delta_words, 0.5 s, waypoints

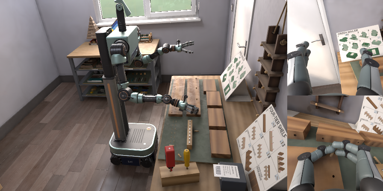R 295 925 1295, 89 25 -37, -29 -30 -91, 0, tips 0 -8 129, 12 2 128, -12 7 131. L 368 696 1955, 98 -1 -22, -21 24 -95, 126, tips 0 75 145, 12 -74 147, -12 -74 147. Base. Camera 1784, -5 51 86, 100 10 0

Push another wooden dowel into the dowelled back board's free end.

R left 3 down 2 away 2 tipaway 1t500505498i500499499m500493496 L right 0 B500501500
